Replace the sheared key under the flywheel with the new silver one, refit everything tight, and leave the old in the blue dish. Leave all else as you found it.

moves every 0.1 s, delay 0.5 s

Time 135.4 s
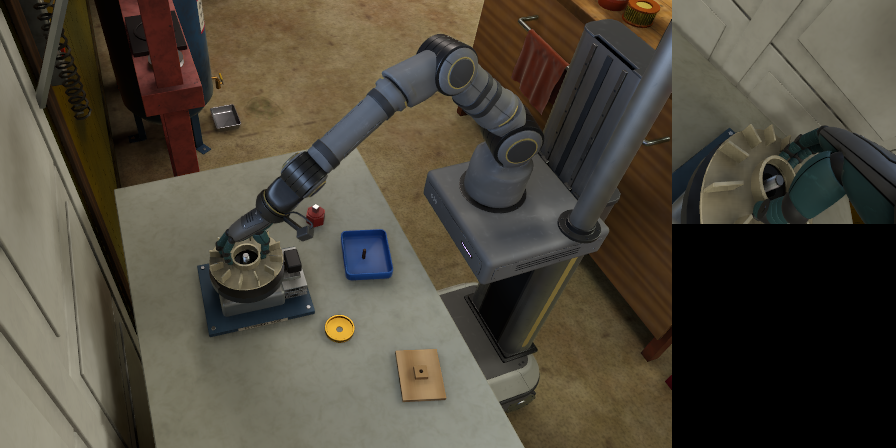C550 R468726417496600501403496478048t513509605i518570605m503571605e555650466

hold
hold
R500501501
R500503501
R500505501
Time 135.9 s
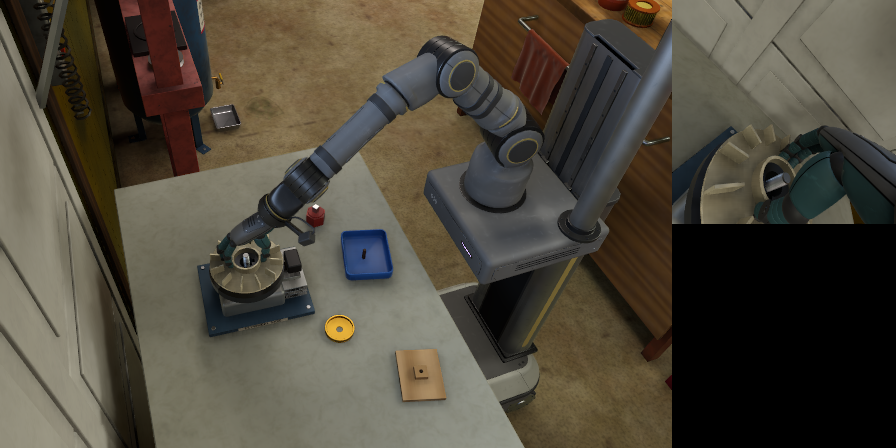C550 R468728417494600501403495478048t513509605i518570605m503571605e555650464

R500506500t500513498i499492499m501495499
R500506500t500504500i500497500m500498500
Rt500499500i500501500m500501500
R500502501t500499500i500501500
Rt500499500i500502500m500502500
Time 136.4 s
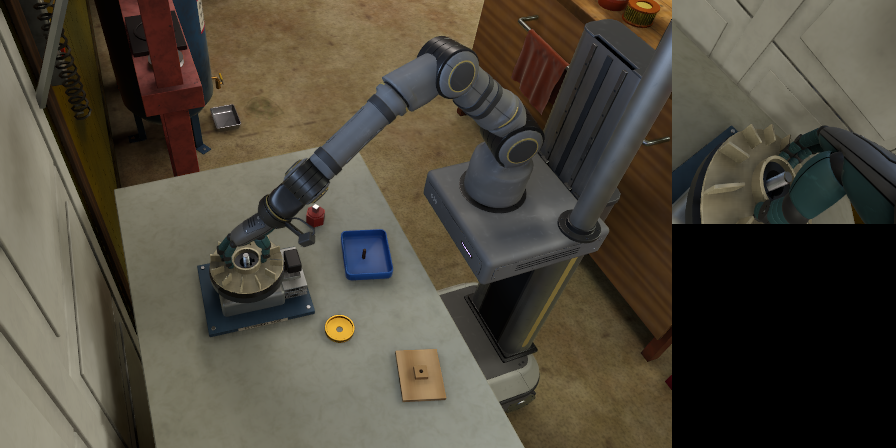C550 R468729417494600501403495478048t513509605i518570605m503571605e555650464

Rt500498500i500502500m500503500
Rt500497500i500503500m500503500
Ri500502500m500503500
Rt500497500i500501500
Rm500501500
hold
